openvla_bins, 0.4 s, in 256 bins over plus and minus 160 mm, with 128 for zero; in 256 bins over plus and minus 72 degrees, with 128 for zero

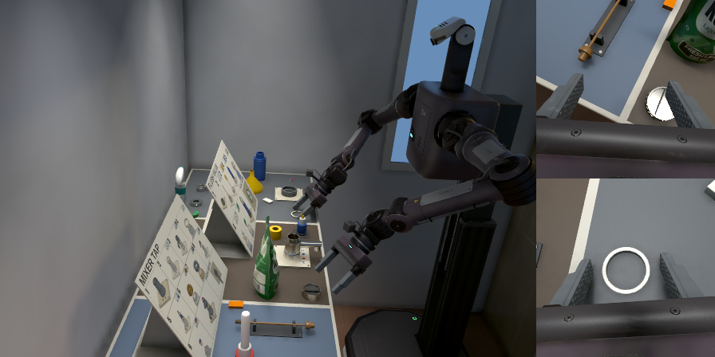R 119 132 1773, -70 69 18, -18 -41 89, 73. L 164 275 1238, -69 72 5, -36 -40 85, 90. Base. Camera 860, 4 -91 -41

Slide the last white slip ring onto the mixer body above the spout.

128 128 128 128 128 128 107 128 128 128 128 128 128 210 128 128 128
